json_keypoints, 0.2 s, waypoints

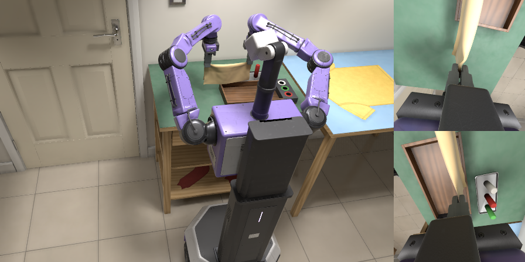R 544 -140 181, 0 1 -100, 100 -2 0, 2. L 547 80 180, -1 1 -100, -100 2 1, 8. Base. Camera -820 470 1087, 70 -19 -69, -20 -98 6
{"right": {"points": [543.1, -141.0, 301.2, 532.6, -140.2, 181.1, 554.8, -140.6, 181.2]}, "left": {"points": [548.2, 78.5, 300.5, 532.9, 79.9, 180.6, 561.3, 79.4, 180.3]}, "base": [0.0, 0.0, 0.000]}

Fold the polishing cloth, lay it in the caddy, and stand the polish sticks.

{"right": {"points": [552.5, -212.9, 300.6, 540.1, -212.8, 180.6, 565.3, -213.2, 180.7]}, "left": {"points": [557.4, 6.6, 299.7, 544.2, 7.3, 179.7, 569.7, 6.8, 179.7]}}
